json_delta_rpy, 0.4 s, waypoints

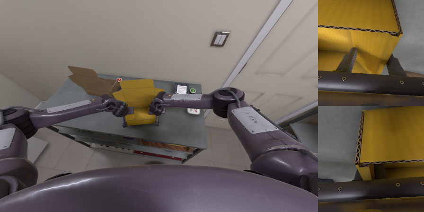R 553 7 22, 46 0 -89, -7 100 -4, 11. L 535 214 51, 47 5 -88, -9 100 1, 57. Base. Head -1 55. Camera 127 -1 707, 57 -1 -82, -1 -100 0

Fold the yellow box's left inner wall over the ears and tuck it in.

{"right": {"position": {"x": 0.5, "y": 0.8, "z": -4.3}, "rotation": {"roll": -0.9, "pitch": -0.9, "yaw": 0.1}, "grip": 0.08}, "left": {"position": {"x": -0.9, "y": 14.8, "z": -19.9}, "rotation": {"roll": 2.5, "pitch": 0.4, "yaw": -0.1}}, "head": {"pan": 0.1, "tilt": 0.0}}
